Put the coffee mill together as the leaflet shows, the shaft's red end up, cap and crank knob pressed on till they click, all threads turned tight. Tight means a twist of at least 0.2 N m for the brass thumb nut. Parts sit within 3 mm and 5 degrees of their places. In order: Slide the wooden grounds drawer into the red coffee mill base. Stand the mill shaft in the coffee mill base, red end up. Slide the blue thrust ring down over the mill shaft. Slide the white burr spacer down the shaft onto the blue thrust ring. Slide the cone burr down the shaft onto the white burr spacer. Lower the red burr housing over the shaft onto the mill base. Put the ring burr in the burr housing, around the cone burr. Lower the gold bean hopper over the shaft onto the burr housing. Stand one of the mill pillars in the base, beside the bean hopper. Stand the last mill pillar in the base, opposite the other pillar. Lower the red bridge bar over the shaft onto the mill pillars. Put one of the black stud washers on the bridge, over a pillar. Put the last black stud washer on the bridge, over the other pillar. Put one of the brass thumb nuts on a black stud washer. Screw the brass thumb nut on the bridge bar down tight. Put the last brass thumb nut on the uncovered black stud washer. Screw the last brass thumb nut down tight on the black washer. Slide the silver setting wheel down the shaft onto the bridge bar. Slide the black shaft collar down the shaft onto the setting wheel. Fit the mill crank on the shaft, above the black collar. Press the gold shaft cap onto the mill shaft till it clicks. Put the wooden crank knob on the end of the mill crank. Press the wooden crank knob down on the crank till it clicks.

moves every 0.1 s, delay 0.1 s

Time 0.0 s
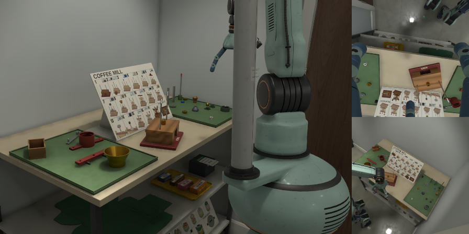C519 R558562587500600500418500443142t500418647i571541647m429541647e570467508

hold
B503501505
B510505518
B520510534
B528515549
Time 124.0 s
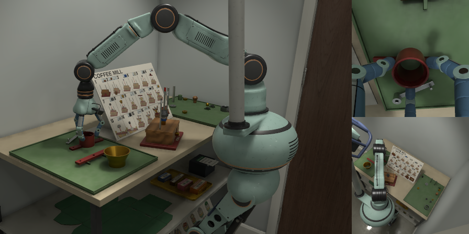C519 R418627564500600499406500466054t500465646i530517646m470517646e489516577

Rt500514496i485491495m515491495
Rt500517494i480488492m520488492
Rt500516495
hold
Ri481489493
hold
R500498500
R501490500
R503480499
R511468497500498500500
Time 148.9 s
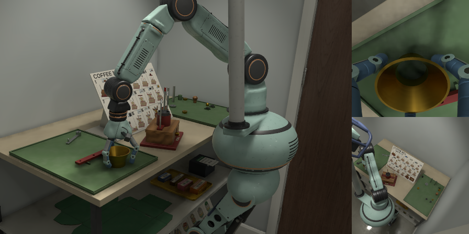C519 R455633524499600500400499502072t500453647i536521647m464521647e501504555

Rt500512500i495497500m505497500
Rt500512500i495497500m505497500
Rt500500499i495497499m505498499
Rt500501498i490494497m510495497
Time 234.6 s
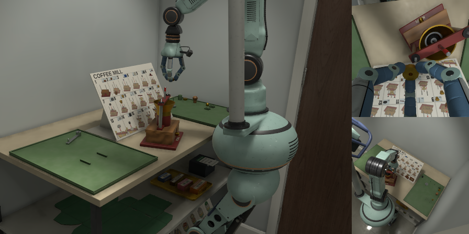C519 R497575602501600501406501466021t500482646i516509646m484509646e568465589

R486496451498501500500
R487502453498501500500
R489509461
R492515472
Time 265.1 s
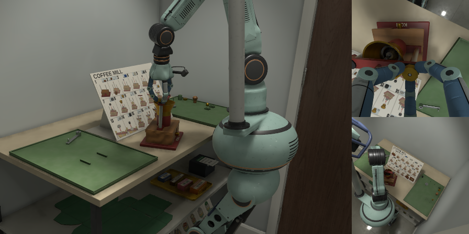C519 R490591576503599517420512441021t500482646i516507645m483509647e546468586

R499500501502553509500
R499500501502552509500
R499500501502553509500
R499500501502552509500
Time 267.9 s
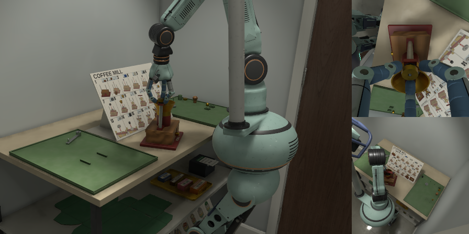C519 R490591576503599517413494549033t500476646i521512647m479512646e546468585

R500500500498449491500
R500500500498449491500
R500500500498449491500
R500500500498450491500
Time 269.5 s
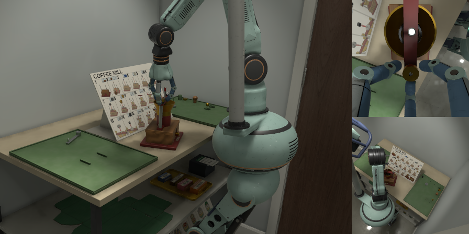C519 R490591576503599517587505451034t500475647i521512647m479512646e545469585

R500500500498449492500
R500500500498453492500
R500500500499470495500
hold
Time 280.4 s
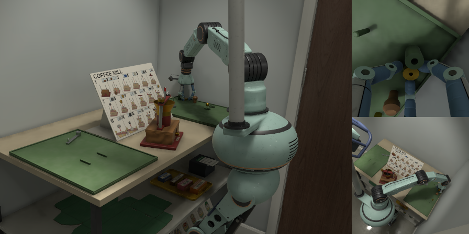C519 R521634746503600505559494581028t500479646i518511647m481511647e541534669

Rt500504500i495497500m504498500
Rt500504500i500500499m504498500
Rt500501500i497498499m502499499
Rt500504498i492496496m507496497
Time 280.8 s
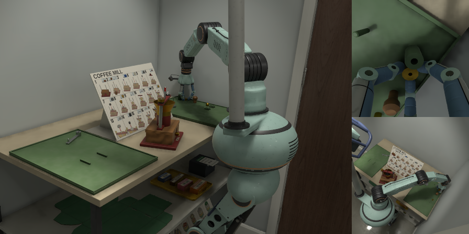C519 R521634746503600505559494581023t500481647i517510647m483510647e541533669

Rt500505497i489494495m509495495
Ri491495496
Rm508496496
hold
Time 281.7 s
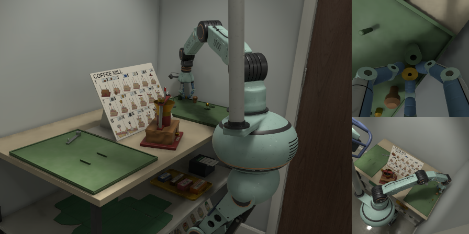C519 R521628745503600505559494581022t500481646i516509647m483509646e541527666

R486457480500503500500
R482459472500505500500
R480464466499506500500t500507497i491495496m509496496
R479469461499507500500i490495495m510495495
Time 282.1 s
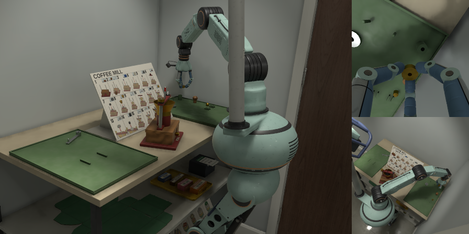C519 R514609736503600506564494577022t500481646i516509647m484509646e539510656

R479473458499507500500t500508497i488494495m511494495
R480475455499507500500
R481478453499507500500
R483481453499507500500
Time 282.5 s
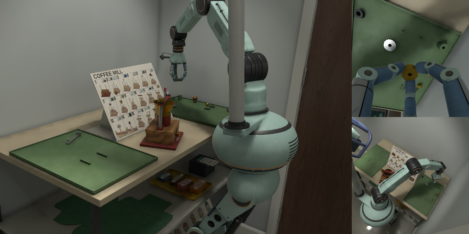C519 R505598716503600505572494570021t500481646i516509647m483509646e536495642

R484482451499507500500
R485483450499507500500
R486484450499507500500
R487485450499507500500
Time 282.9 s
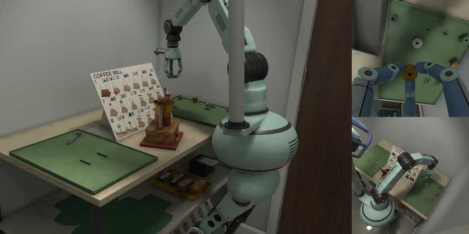C519 R498590695503600505579495562021t500481646i515509647m483509646e537483627

R489486448499507500500
R490487448499507500500
R491487448499507500500
R493488448499506500500
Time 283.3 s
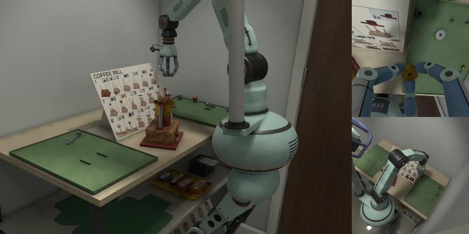C519 R493584672503600504585495553021t500481646i515509647m483509646e541475613

R495489447499506500500
R496489446499507500500
R497489446499507500500
R499490446499507500500
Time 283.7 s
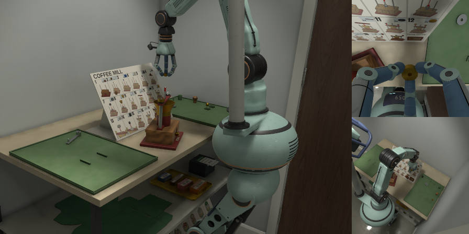C519 R491579648504600504590495544021t500481646i515509647m483509646e548469601

R501492446498507500500
R503493446498506500500
R505495447499505500500
R507498449499504500500
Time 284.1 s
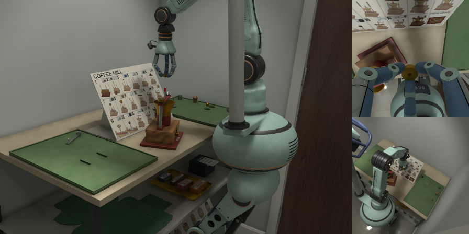C519 R492576624504600503593496535021t500481646i515509647m483509646e557466592

R508503457
R507508469499501500500
R504512483
R501512494
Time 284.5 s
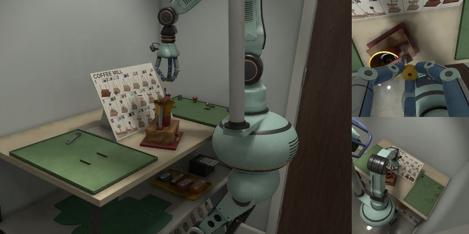C519 R496579607504600503594496533021t500481646i515509647m483509646e561465590

R500508498t500507497i491494495m509496496
Rt500505498i493495496m508497497
hold
hold
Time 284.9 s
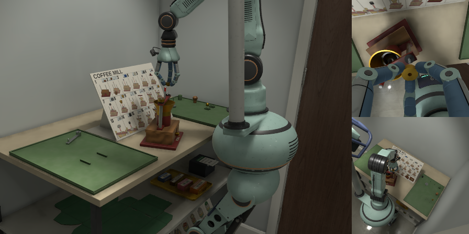C519 R496581607504600502594496532022t500481646i516509647m483509646e560466591

R500507500
R500513500
R499513501
R500511500500500501500
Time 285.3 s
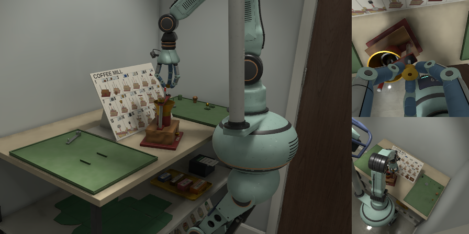C519 R496585607504600502594496532022t500481646i516508647m484510646e557466592

R500508500
R500506500
hold
R500501500
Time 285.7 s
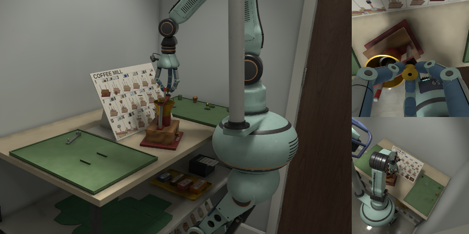C519 R496588607503600502595496532022t500481646i516508647m484510646e555467592

hold
Ri492496497m507495497
hold
R500504500
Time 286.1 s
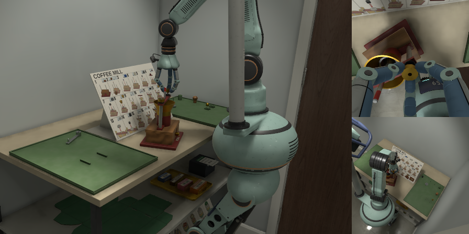C519 R495588607503600502595497532022t500481646i516509647m483509647e555467592

R500507500
hold
R500501500
Rt500506497i491495495m509495495
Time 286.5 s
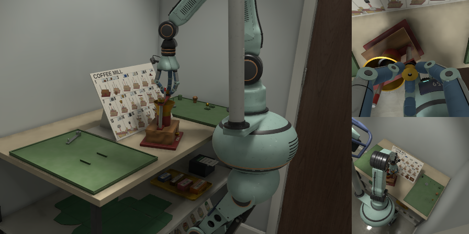C519 R496590607503600502595497532021t500481646i516509647m483509646e554467592

Rt500507497i490495495m510495495
Rt500508496i489494494m511494494
R500500500495500503500m511494495
R501500501489500505500
R501500502487500505500
R500500501488503503500t500506498i493496497m507496497
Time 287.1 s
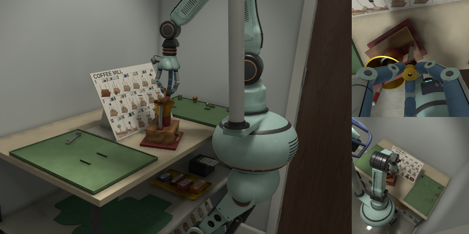C519 R496590607498600491594504532021t500481646i515509646m483509646e555467593

R499500500493520499500
R499500500497537494500m508496496
R500500499498545492500t500507497i491496497m510494495
R499500499498544493500t500508497i490495496m511493494
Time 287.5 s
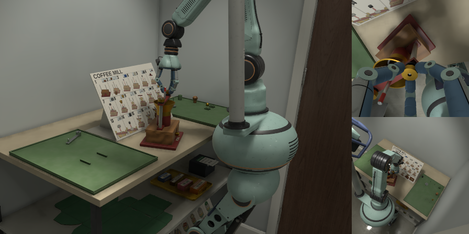C519 R496590607496599483600503495022t500482646i516509646m483510647e554467594

R499500499499527496500i489495495m511492494
R499501499500510498500
hold
hold
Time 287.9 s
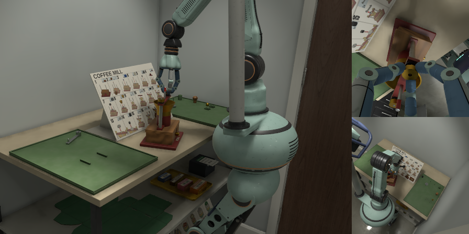C519 R496590607496599483593497462021t500482646i516509646m484510647e554467594

R499500499500497501500t500505498i491496497m508493496
R499500499500491502500t500502499i497499499m503498499
R499501499500475504500t500499500i501500500m499501500
R500501499501458507500t500497500i503501500m498502500
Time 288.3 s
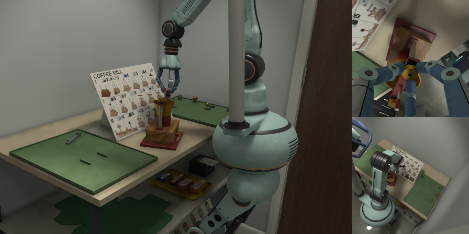C519 R495590607496598483598501480023t500481646i517510646m482510647e554467594

R500500500502451508500t500496500i504501500m497503500
R500500500502450509500
R500500500501450509500t500498500i502501500
R500500500502449509500t500498500i501501500m499500499
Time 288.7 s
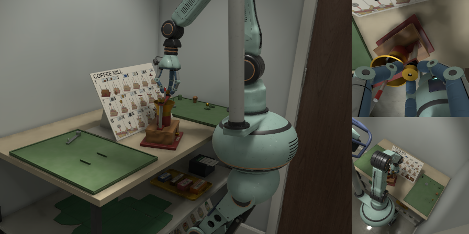C519 R495590607496598483584513553031t500478646i520511646m480513647e554467594

R500500500502450509500
R500500500502450508500
R500500500502450508500
R500500500501450509500
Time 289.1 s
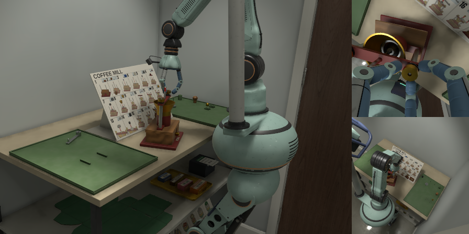C519 R495590607496599484531517594032t500476646i521512646m479513646e554467594

R500500500501451509500
R500500500502450508500
R500500500502450508500
R500500500501450509500
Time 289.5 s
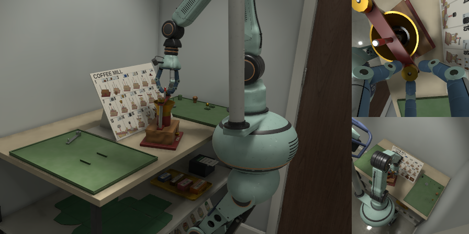C519 R495590607496599483455513589032t500476646i521512646m479513646e554467594

R500500500501450509500
R500500500502450508500
R500500500502450508500
R500500500502451509500
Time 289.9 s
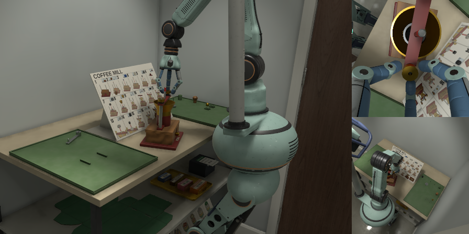C519 R495590607496598483405502532032t500476646i521512646m479513646e554467594

R500500500502451509500
R500500500502451508500
R500500500502449508500
R500500500501450508500
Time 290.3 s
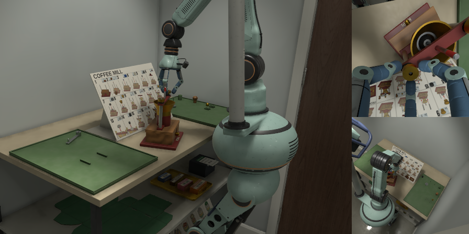C519 R495590607496599483410489459032t500476646i521512646m479513646e554467594

R500500500501450509500
R500500500502450509500
R500500500502451509500
R500500500502450508500
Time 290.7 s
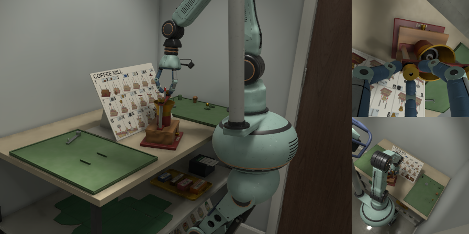C519 R495590607496598483465483408032t500476646i521512646m479513646e554467594

R500500500502449508500
R500500500502451509500
R500500500501451509500
R500500500501454508500
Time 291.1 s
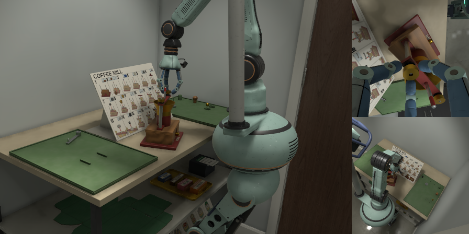C519 R495590607496598483541486410032t500476646i521512646m479513646e554467594

R500500500501472505500
R500500500501491502500
hold
R500500500500500500500
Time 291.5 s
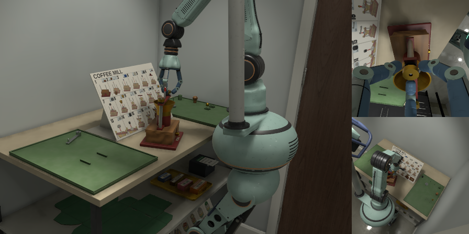C519 R495590607496598483570491430032t500476646i521512646m479513646e554467594

Rt500504500i496498500m503497500
R500500500500502499500
R500500500500503499500t500504500i496498500m503498500
R500500500500504500500t500504500i496498500m504498500
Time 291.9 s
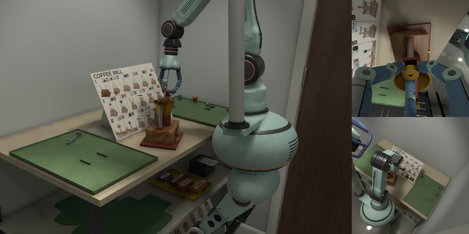C519 R495590607496598483569490428025t500480646i518510647m482510646e554467594

R500500500500508499500t500504500i499500500m504498500
R500500500499526495500t500500499i498499499m501499500
R500500500498544492500t500503498i494497497m505497497
R500500500498552491500t500506497i489495495m508494495
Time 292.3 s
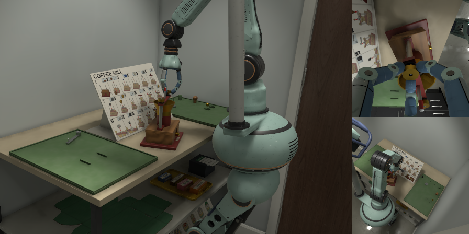C519 R496590607496598483536485408024t500481646i518509647m483511647e554467594

R500500500498553491500t500508497i487495494m510493494
R499500500498554491500i487495494
R499500500498553491500
R499499500498554491500t500506498i487496494
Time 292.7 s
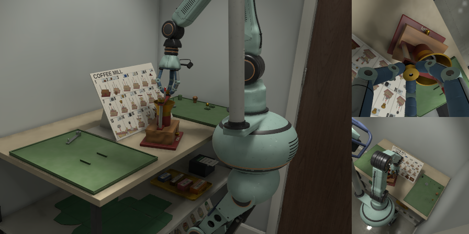C519 R496590607496598483456483412021t500482646i517508647m485510645e554467594

R499499500498553491500i486496494m508493496
R500500500498553491500
R500500500498553491500
R499500500498554490500
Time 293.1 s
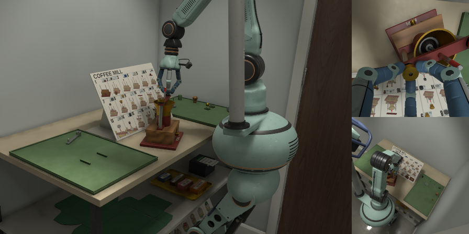C519 R495590607495599483404491473021t500481646i517508647m485509645e554467594

R500500501498553491500
R500500501497554491500
R500500500497553491500t500508496i486498494m507495497
R500500500498553491500
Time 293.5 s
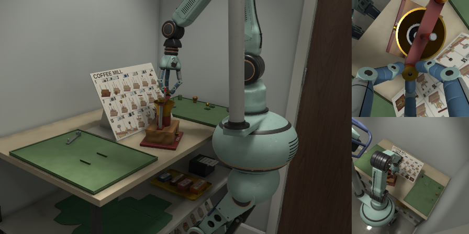C519 R495590607496598483415505552021t500481646i517508647m484509645e554467594

R500500500498553491500
R500500500498553491500
R500500501498554491500
R500500501497554491500
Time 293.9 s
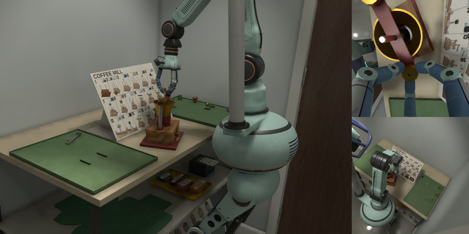C519 R495590607496599484480515597021t500481646i516508646m483508645e554467594

R501500500497554491500i489497495
R501500500498553491500
R501500500498552491500
R501500500498553491500
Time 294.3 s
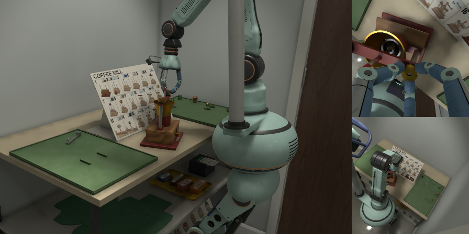C519 R495590607496599484558516580021t500481646i515508645m483509646e554467594

R500500499498554490500
R500500499498553491500i491497496m510495495
R501500499498553491500
R501500499498554491500
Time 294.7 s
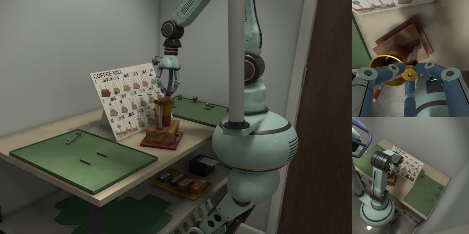C519 R495590607496599484599506511021t500482646i515509645m483509646e554467594

R500501499498549491500
R500500499498531495500
R500500499499511498500
Ri490496496m511493494
